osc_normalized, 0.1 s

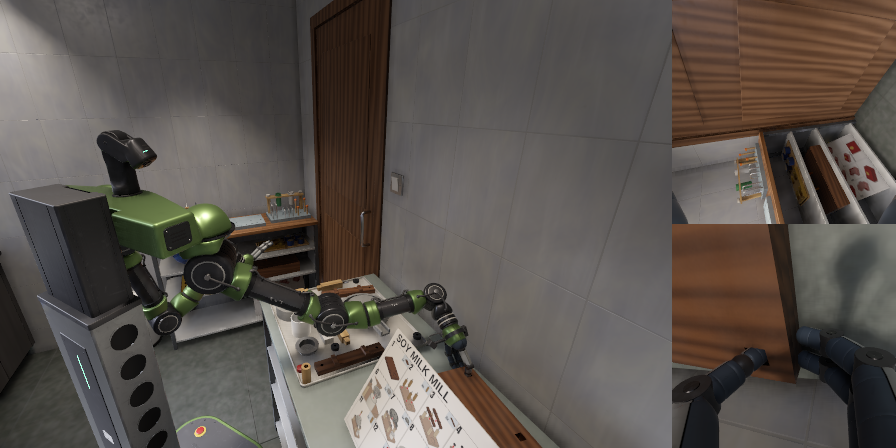R 437 -850 27, -10 -37 -93, 72 62 -32, 22, tips 0 -20 145, 12 19 147, -12 18 147. L 598 57 102, 90 -28 -33, -30 14 -94, 126, tips 0 103 127, 12 -102 129, -12 -102 129. Base. Camera -407 -867 805, 82 45 -36, 48 -88 -1

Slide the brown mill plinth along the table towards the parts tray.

[0.000, 0.000, 0.000, 0.000, 0.000, 0.000, 0.92, 0.000, 0.071, -0.024, 0.000, -0.022, -0.018, 0.000, -0.041, -0.017, 0.000, 0.000, 0.000, 0.000, 0.000, 0.000, -1.00, 0.000, 0.000, 0.000, 0.000, 0.000, 0.000, 0.000, 0.000, 0.000, 0.000, 0.000, 0.000]
